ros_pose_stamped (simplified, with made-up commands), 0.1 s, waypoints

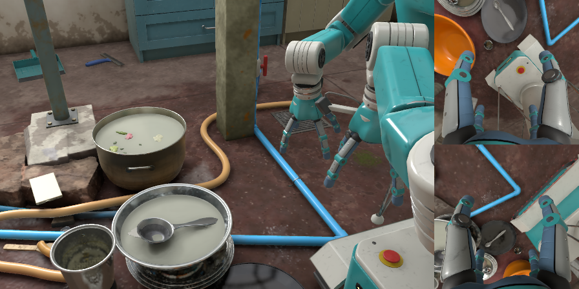R 218 -334 372, -18 0 -98, 0 100 0, 126, tips 0 -73 123, 72 0 123, 0 72 123, -72 0 123. L 284 -53 486, -1 0 -100, 0 -100 0, 126, tips 0 73 123, 73 0 123, 0 -73 123, -73 0 123. Camera 692 385 895, -26 -80 -54, -95 32 -1
right_pose: {position: {x: 0.2182, y: -0.3340, z: 0.3716}, orientation: {x: 0.000, y: -0.996, z: -0.001, w: 0.092}}
right_gripper: {position: 0.1261}
right_thumb: {thumb_x: 0.0000, thumb_y: -0.0726, thumb_z: 0.1232}
right_index: {index_x: 0.0724, index_y: 0.0000, index_z: 0.1233}
right_middle: {middle_x: 0.0000, middle_y: 0.0724, middle_z: 0.1233}
right_ring: {ring_x: -0.0724, ring_y: 0.0000, ring_z: 0.1233}
left_pose: {position: {x: 0.2839, y: -0.0530, z: 0.4859}, orientation: {x: -1.000, y: -0.001, z: 0.006, w: 0.002}}
left_gripper: {position: 0.1261}
left_thumb: {thumb_x: 0.0000, thumb_y: 0.0727, thumb_z: 0.1231}
left_index: {index_x: 0.0728, index_y: 0.0000, index_z: 0.1231}
left_middle: {middle_x: 0.0000, middle_y: -0.0728, middle_z: 0.1231}
left_ring: {ring_x: -0.0728, ring_y: 0.0000, ring_z: 0.1231}

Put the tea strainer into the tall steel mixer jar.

right_pose: {position: {x: 0.2076, y: -0.3336, z: 0.3377}, orientation: {x: 0.000, y: -0.996, z: -0.001, w: 0.088}}
left_pose: {position: {x: 0.2834, y: -0.0533, z: 0.4586}, orientation: {x: -1.000, y: 0.000, z: 0.000, w: 0.000}}
